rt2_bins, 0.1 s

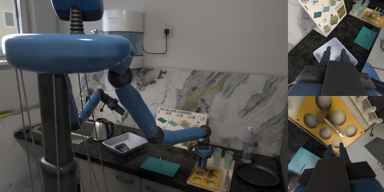R 496 -500 96, 0 0 -100, -50 -87 0, 24. L 566 150 294, 48 -58 -65, -83 -54 -14, 35. Base. Camera -707 -845 810, 82 52 -23, 54 -84 2

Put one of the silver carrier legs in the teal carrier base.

0 128 128 128 128 128 128 189 128 128 128 128 128 128 161 132 107 130
